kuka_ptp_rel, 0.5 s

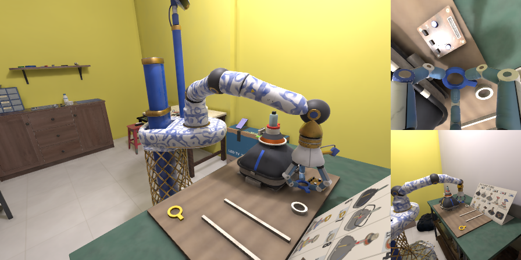R joints -116 -71 -130 58 -50 70 80, 507 -420 41, 0 0 -100, -18 -98 1, 39, tips 0 -29 133, 23 13 131, -23 13 131. Torso joints 493. Base. Camera 293 -995 435, -22 92 -32, 97 22 -6

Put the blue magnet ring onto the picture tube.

PTP_REL {A1 3.63, A2 11.30, A3 4.83, A4 5.70, A5 4.29, A6 7.20, A7 15.30}
GRIP(23.8)
SET_torso({t1 1.1})
